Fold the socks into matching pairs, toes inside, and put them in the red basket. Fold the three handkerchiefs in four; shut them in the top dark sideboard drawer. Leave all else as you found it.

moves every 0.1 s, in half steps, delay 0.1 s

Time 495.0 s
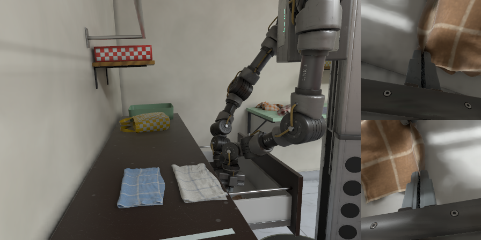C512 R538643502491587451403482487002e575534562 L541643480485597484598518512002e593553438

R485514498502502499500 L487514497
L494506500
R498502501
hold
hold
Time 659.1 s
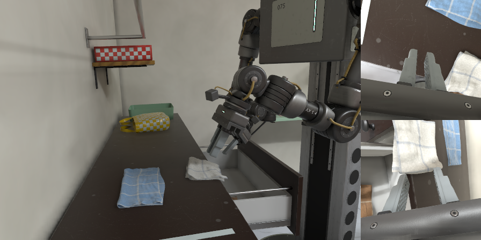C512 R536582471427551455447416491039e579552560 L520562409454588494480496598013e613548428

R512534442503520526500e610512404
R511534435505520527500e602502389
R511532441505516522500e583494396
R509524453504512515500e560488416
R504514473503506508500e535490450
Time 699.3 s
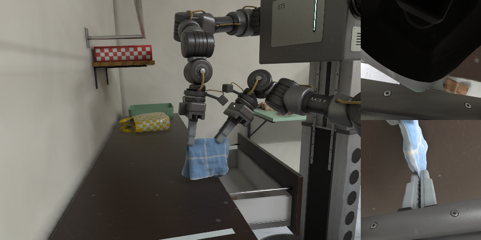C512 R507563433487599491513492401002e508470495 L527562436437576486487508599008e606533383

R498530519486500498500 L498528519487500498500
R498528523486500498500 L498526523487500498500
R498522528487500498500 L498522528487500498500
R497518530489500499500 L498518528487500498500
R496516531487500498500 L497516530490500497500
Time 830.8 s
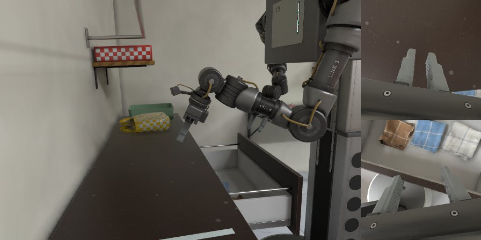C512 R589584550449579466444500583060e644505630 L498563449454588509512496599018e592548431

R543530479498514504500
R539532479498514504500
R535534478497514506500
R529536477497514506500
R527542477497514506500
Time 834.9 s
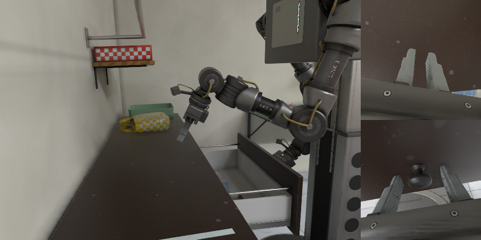C512 R597632530419557489487500599060e665533562 L498563449454588509512496599018e592548431

R500500500500500500460
R500500500500500500460
R500500500500500500460
R500500500500500500460
R500500500500500500464
hold
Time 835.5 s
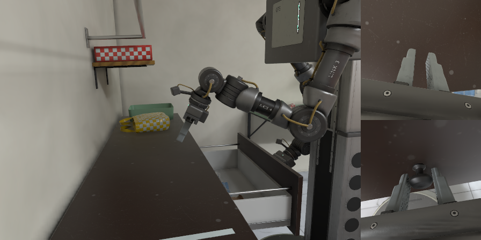C512 R597632529419557489487500599034e665533561 L498563449454588509512496599018e592548431

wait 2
R490500501
R478500499
R458500497
R444500495
R438500494
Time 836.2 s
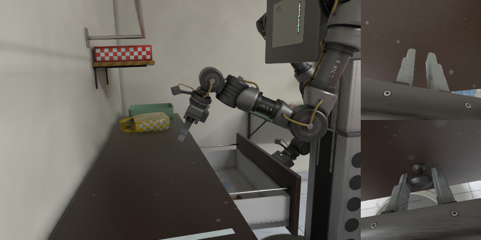C512 R593632529419557489487500599034e662535562 L499562449454588509512496599018e592548431

R440500495
R440500495
R440500495
R440500495
R440500495
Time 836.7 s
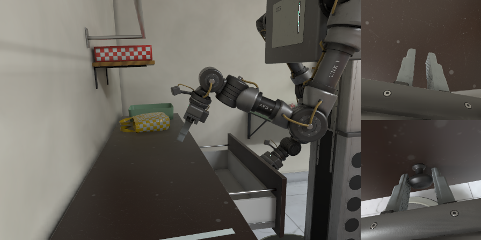C512 R580632527419558489487500599034e657539562 L499562449454588509512496599018e592548431

R440500495
R440500497
R440500497
R440500497
R440500497
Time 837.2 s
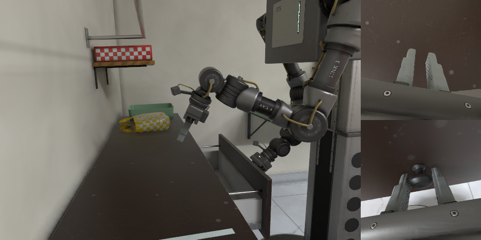C512 R567632526419558489487500599034e650543561 L499562449454588509512496599018e592548431

R440500497
R440500497
R440500497
R440500497
R440500497
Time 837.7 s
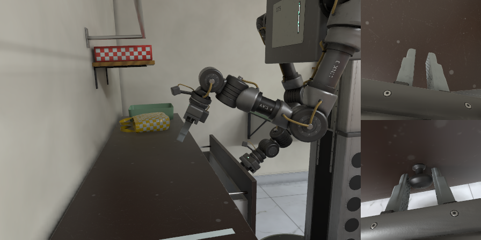C512 R555632524419558489487500599034e643546560 L499562449454588509512496599018e592548431

R442500497
R442500497
R440500497
R440500497
R440500497
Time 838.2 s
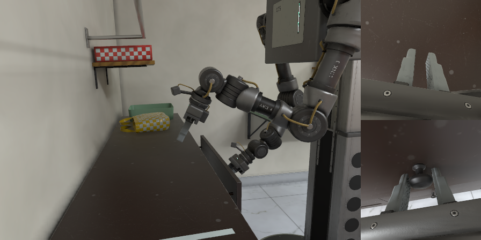C512 R540632522419557489487500599034e632550557 L499562449454588509512496599018e592548431

R442500497e454512498
R442500497
R444500497
R452500498
R462500499
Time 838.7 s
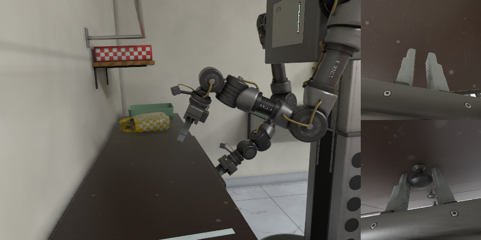C512 R527632521419557489487500599034e622552555 L499562449454588509512496599018e592548431

R478500501
hold
hold
hold
R500500504
R498500504
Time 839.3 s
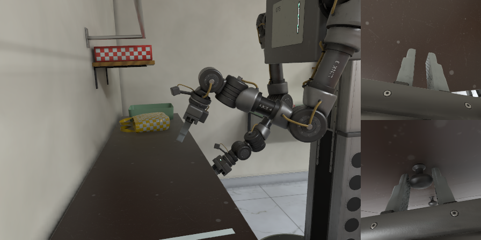C512 R523632520419557489487500599034e620552555 L498563449454588509512496599018e592548431

R496500501
R492500501
R492500501
R492500501
R494500501
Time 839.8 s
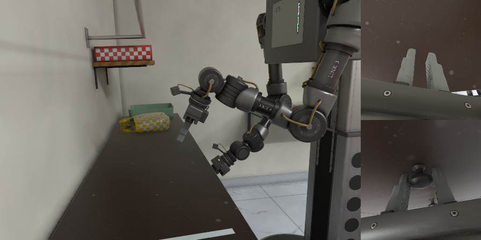C512 R521632520419557489487500599034e618553554 L498563449454588509512496599018e592548431

R494500501
R492500499
R492500499
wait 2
R496500500
R500500500
hold
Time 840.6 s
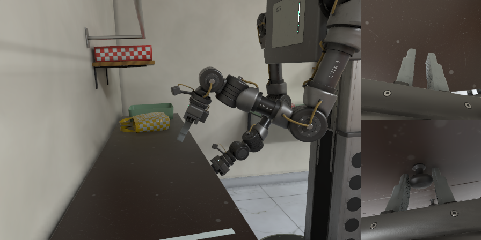C512 R520632520419557489487500599034e618553554 L499562449454588509512496599018e592548431

hold
hold
R500500500500500500528
hold
hold
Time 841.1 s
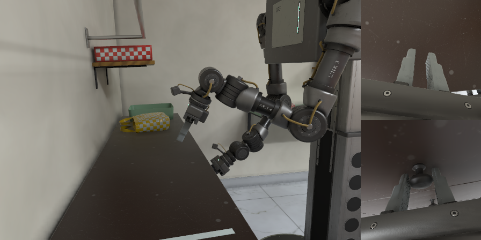C512 R520632520419557489487500599034e618553554 L498563449454588509512496599018e592548431

hold
hold
hold
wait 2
R506496501 L512500497500500500540
R514490502 L525500495500500500540
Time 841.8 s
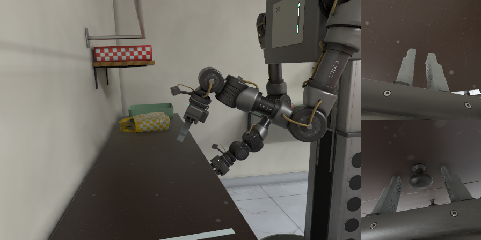C512 R520632520419557489487500599062e618553554 L498563449454588509512496599018e592548431

R526484503 L541500491500500500540
R532480502 L552500488500500500533
R536478504500500498500 L556500487500498500500
R536478504500500496500 L557502483498494498500
R537478507501500494500 L555502481498492498500
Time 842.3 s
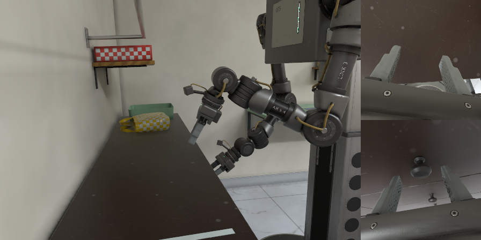C512 R527628521419558489487500599062e625552556 L510563446454588509511496599062e600551427

R537478509501500494500 L553504478498492498500
R537476511501500494500 L553506478498490498500
R537476511501500494500 L555506479498490498500
R539474513501500494500 L555508477498490498500
R538474515501500494500 L554510474499490496500
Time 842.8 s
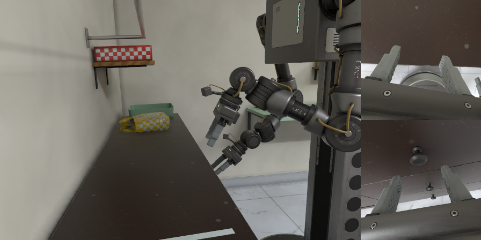C512 R537621523423563490487500599062e637548562 L524564440455589503502497600062e612552412

R538474517503500492500 L554512472499490496500
R538474517501500492500 L552512474498490498500
R540474519501500494500 L552512472498490498500
R540474521501500494500 L552514470498490498500
R538474521501500494500 L550516470498490498500
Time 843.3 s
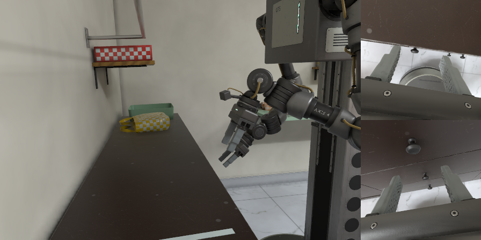C512 R546616527427567490487500599062e645545566 L536566434456590498494499600062e621550403

R538474521501500494500 L548516470498492498500
R532478520501500494500 L539514475498492498500
R524482515 L529510479
R511490507 L516506488
hold
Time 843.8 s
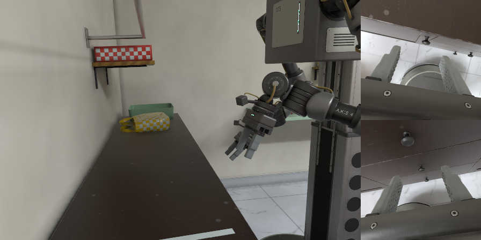C512 R554610532430571491487500599062e653540571 L546570427458591495488500599062e632547394

L500498500500498500500
hold
hold
hold
E492492
E468471
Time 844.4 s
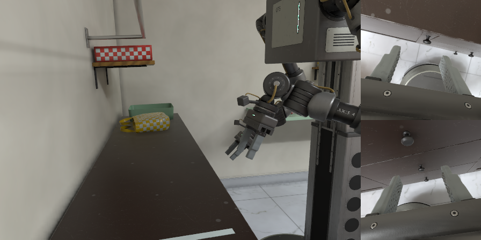C512 R554610532430570491487500599062e653540571 L546570427458591494487500599062e632547393

E435441
E404414
E387399
E388400
E410420
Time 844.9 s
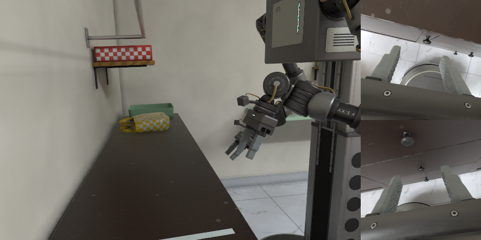C512 R554610532430570491487500599062e653540571 L546570427458591494487500599062e632547393

E445451
hold
hold
hold
hold
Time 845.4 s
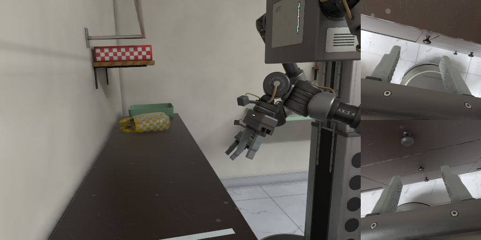C512 R554610532430570491487500599062e653540571 L546570427458591494487500599062e632547393

hold
hold
hold
hold
hold
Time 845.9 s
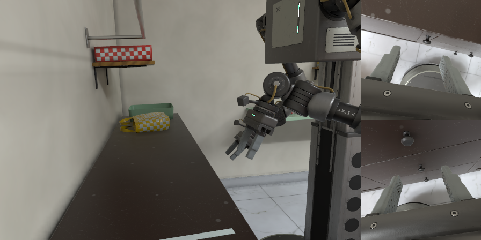C512 R554610532430570491487500599062e653540571 L546570427458591494487500599062e632547393

hold
hold
hold
hold
hold
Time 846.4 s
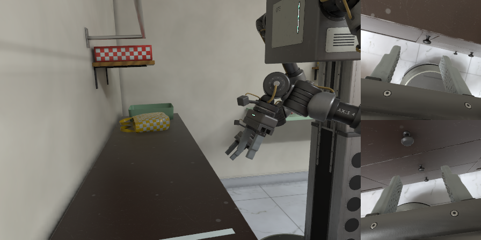C512 R554610532430570491487500599062e653540571 L546570427458591494487500599062e632547393

done
